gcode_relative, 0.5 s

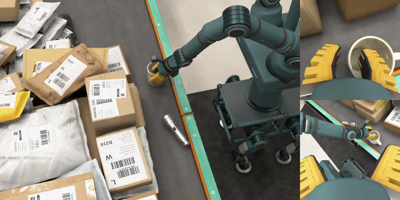R 480 -143 489, 28 69 -67, 74 -60 -31, 87. L 627 5 88, 59 -25 -77, -40 -92 -1, 35. Camera 865 1208 1679, -10 -56 -82, -98 22 -3

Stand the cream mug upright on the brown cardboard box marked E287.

T1 G91 G1 X0.1 Y0.3 Z0.0
T2 G91 G1 X-0.3 Y0.7 Z-1.5 A0.0 B0.0 C0.0 S0.0
